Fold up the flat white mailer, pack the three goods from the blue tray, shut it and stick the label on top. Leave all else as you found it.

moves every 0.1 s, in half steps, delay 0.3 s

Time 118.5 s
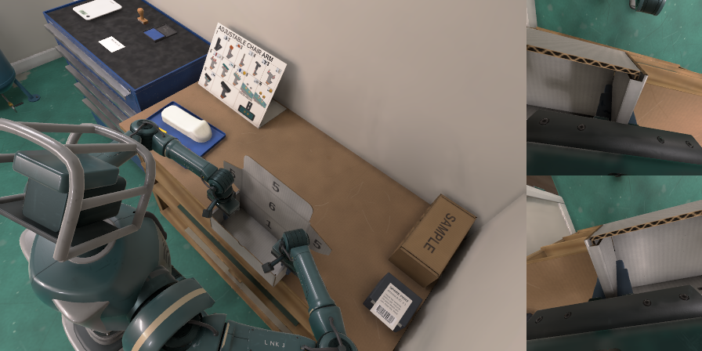C553 R534756345500600500428500569008e546683273 L481757395501600501427500568009e416697433

R502552497498500499510
R501540496497500500503
R501538496498500503500
hold
hold
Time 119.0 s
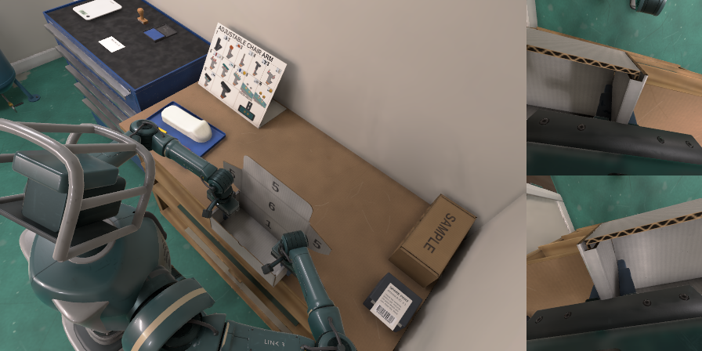C553 R534759345502600501428500569018e546684273 L481757395501600501427500568009e416697433

L500500503
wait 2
R501528496496500502497 L500500503499500502510
R501518496496500502496 L500500503499500502524
R501510498497498500500
R500502500499498502497 L502496501
R500500500 L503466500
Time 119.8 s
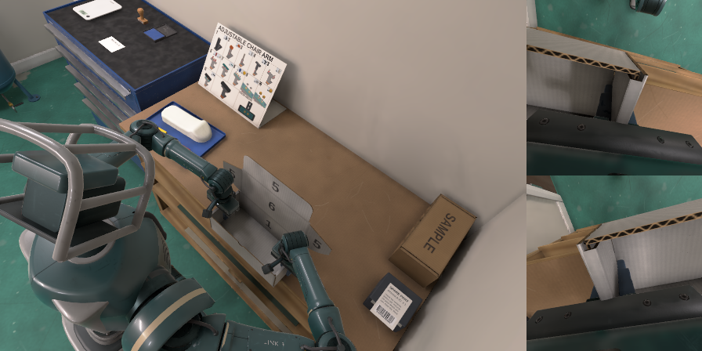C553 R534759345500600501428500569012e546684273 L481757395501600501427500568009e416697433

L501432498
L501416498
R500500500500500500495 L500416500
L501416498
R500500503 L498418503500496500508
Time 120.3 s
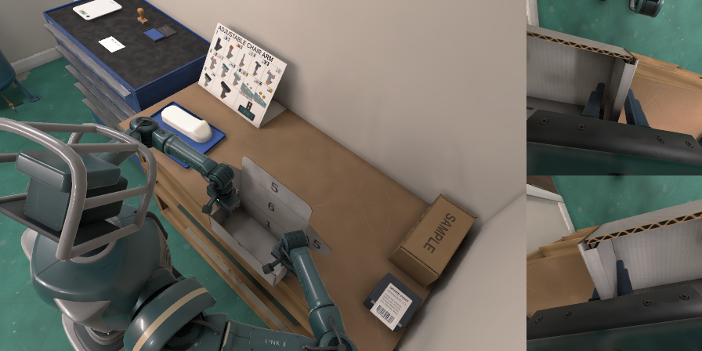C553 R534759345500600500427500568009e546684273 L481749395500600500427500568033e416693434

R501500518e503494520 L473434523500478500500
R503500537 L448450546500456500513
R503500547 L435458557499446502500
R503500547 L435458557499446502508
R504500545500502500500 L440460557500446500500
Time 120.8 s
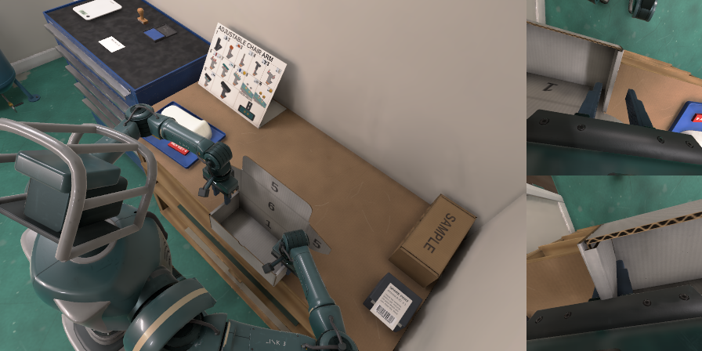C553 R534759346500600500427500568009e546684275 L478727397501600500422500563041e415683436

R504500545 L442462564502446501511
R504500545 L447470578502446501500
R504502545 L453478590499446502512
R504502545 L462488601499448502500
R504500545 L470494607502452501512
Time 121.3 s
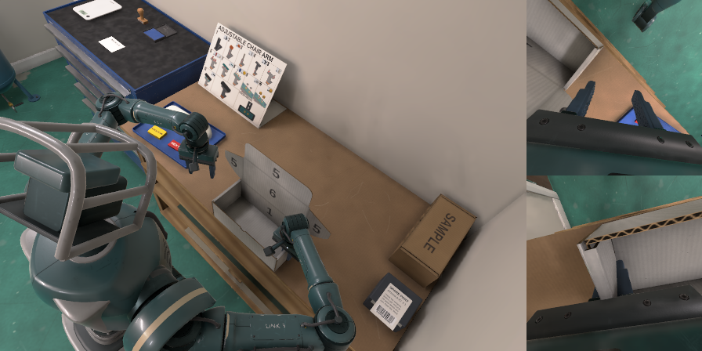C553 R535759359500600500428500569009e547685287 L461716413501600500401500516066e393678441

R504500545 L473498610502454501500
R504500545500502500500 L475498611502454501513
R504500545 L475500611503454500500
R505500546 L476500609503454500512
R504500545 L475498611500452500500
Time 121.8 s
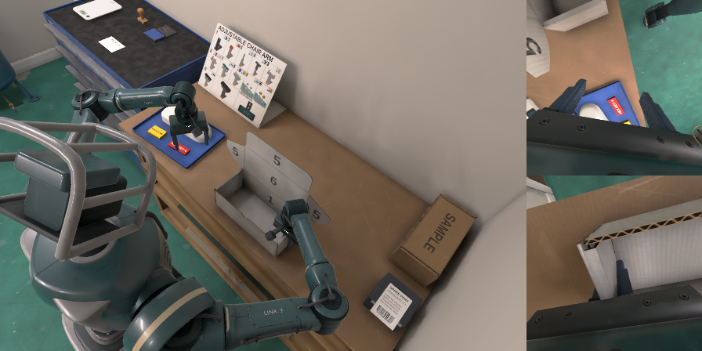C553 R536759371500600500428500569009e545686299 L451712440500600500405500468089e378676441

R503500542 L476498602500456500500
R503500527 L486500562503474500500
L497500520
hold
hold
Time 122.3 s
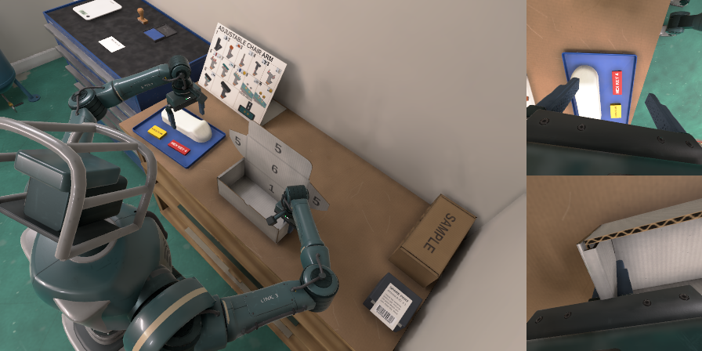C553 R537759383500600499428501569009e541687311 L444712470500600499428499431110e377675441

hold
hold
hold
L503500500
hold
hold
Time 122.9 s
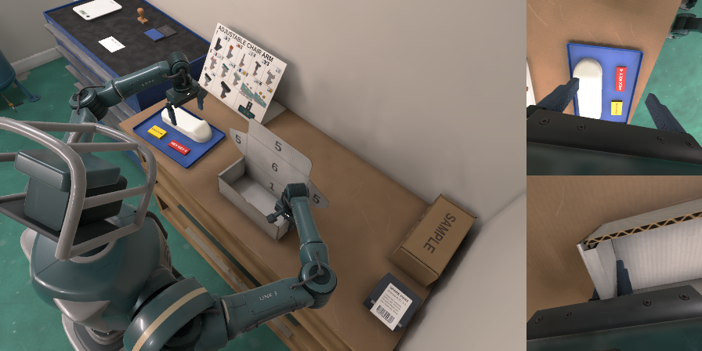C553 R537759385500600500428500569009e541687312 L444711473500600500430500428110e378675441

hold
R500500500500500500524 L500508550500490500500
L500516597500482500500
L501518606500482500500
L502514594502484501500
R500488500 L501508576502488501500
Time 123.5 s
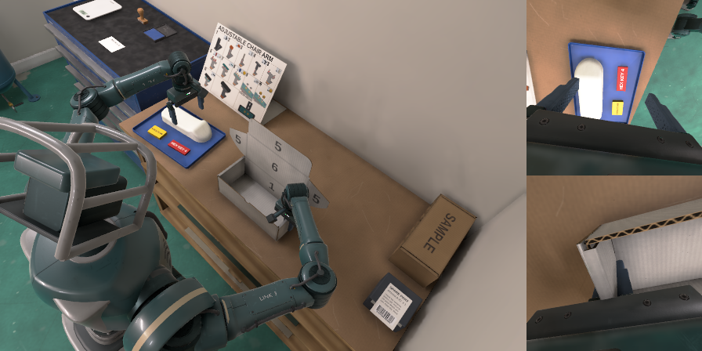C553 R537759384500600500428500570011e541687311 L444712477500600500432500426110e380675441

R500454500 L500504540503494500500
R500422500 L499500512503498500500
R500410500
R500412500500498500500
R502412501
